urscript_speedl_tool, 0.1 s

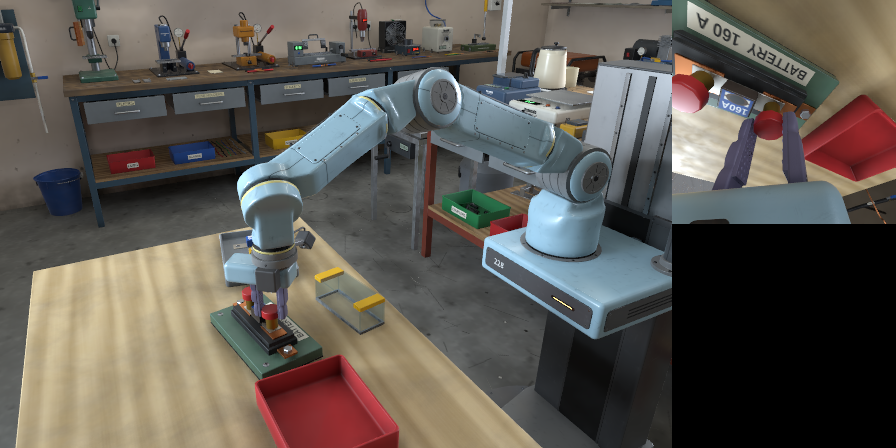R -101 470 704, 0 100 0, 97 0 -25, 28. Base. Camera 1399, -1 42 91, 100 2 0

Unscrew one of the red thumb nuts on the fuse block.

speedl(in_tool([0.028, -0.002, -0.001, 0.00, 0.01, -2.02]), a=5)
rq_move(255)
set_base([0.000, 0.000, 0.00])
